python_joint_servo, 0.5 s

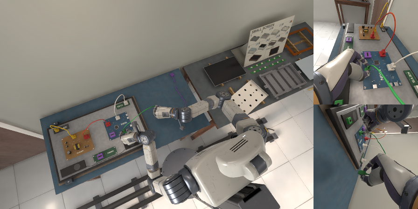R joints 53 21 -72 122 17 -70 -6, 494 73 134, 72 -5 -69, 13 99 6, 4, tips 15 33 124, 16 60 125, 7 45 63, -10 43 56, -22 42 51. L joints 2 12 -7 131 -31 -103 106, 479 324 78, 66 -1 -75, 10 -99 9, 2, tips 13 -35 124, 19 -59 126, 7 -45 63, -10 -42 56, -22 -42 51. Torso joints 664. Base. Camera 198 294 1166, 29 -21 -93, -49 -87 4
right.servo_j([0.932, 0.360, -1.258, 2.122, 0.288, -1.219, -0.112])
right.gripper.move(0.004)
right.move_thumb(0.015, 0.033, 0.124)
right.move_index(0.016, 0.060, 0.125)
right.move_middle(0.007, 0.045, 0.063)
right.move_ring(-0.010, 0.043, 0.056)
right.move_little(-0.022, 0.042, 0.051)
left.servo_j([0.043, 0.201, -0.128, 2.282, -0.536, -1.797, 1.856])
left.gripper.move(0.002)
left.move_thumb(0.013, -0.035, 0.124)
left.move_index(0.019, -0.059, 0.126)
left.move_middle(0.007, -0.045, 0.063)
left.move_ring(-0.010, -0.042, 0.056)
left.move_little(-0.022, -0.042, 0.051)
torso.move(0.664)
base.move(0.000, 0.000, 0.000)

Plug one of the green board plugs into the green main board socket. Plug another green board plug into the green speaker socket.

right.servo_j([0.932, 0.359, -1.258, 2.122, 0.289, -1.218, -0.112])
right.gripper.move(0.000)
right.move_thumb(0.016, 0.042, 0.122)
right.move_index(0.017, 0.052, 0.122)
right.move_ring(-0.011, 0.043, 0.055)
left.servo_j([0.035, 0.200, -0.127, 2.276, -0.536, -1.784, 1.863])
left.gripper.move(0.000)
left.move_thumb(0.017, -0.054, 0.117)
left.move_index(0.019, -0.040, 0.118)
left.move_ring(-0.011, -0.042, 0.056)
